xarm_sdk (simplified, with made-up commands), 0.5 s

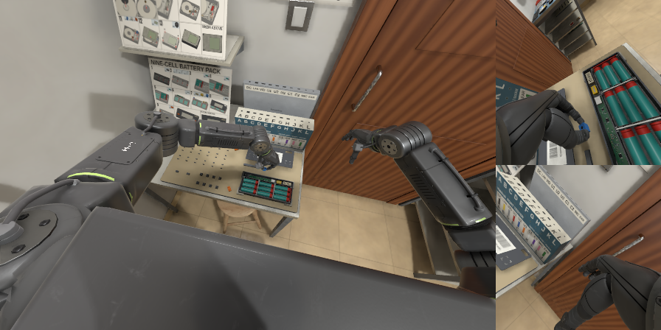R 527 -263 214, 0 0 -100, 99 14 0, 81, tips 13 -10 103, 18 89 104, 3 89 105, -11 90 102, -24 88 86. L 474 10 65, -7 28 -96, -31 91 28, 4, tips 13 -27 104, 14 -49 106, 6 -37 53, -8 -34 48, -18 -34 44. Base. Head 12 60. Camera 120 13 695, 49 11 -87, 21 -98 0
right.set_servo_cartesian([526.7, -263.4, 214.4, 179.9, 0.1, 98.2])
right.set_gripper_position(850)
right.move_thumb(12.6, -10.3, 103.3)
right.move_index(17.7, 89.0, 104.3)
right.move_middle(3.3, 89.5, 105.3)
right.move_ring(-10.5, 89.9, 102.2)
right.move_little(-23.7, 87.8, 85.8)
left.set_servo_cartesian([474.0, 9.7, 65.2, 163.4, 1.6, -161.6])
left.set_gripper_position(38)
left.move_thumb(12.6, -26.7, 104.1)
left.move_index(13.7, -48.7, 105.5)
left.move_middle(5.7, -37.2, 53.3)
left.move_ring(-8.2, -34.4, 48.1)
left.move_little(-18.0, -33.7, 43.7)
base.move(0.0, 0.0, 0.0)
head.move(12.1, 59.9)

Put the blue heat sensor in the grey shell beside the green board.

right.set_servo_cartesian([526.9, -263.5, 214.5, 179.9, 0.2, 98.2])
left.set_servo_cartesian([442.5, 81.5, 57.6, 155.0, -0.1, -181.9])
left.set_gripper_position(0)
left.move_thumb(13.6, -36.2, 101.4)
left.move_index(15.0, -39.5, 102.4)
left.move_middle(5.6, -37.1, 53.1)
left.move_ring(-8.2, -34.6, 47.8)
left.move_little(-17.7, -33.8, 43.7)
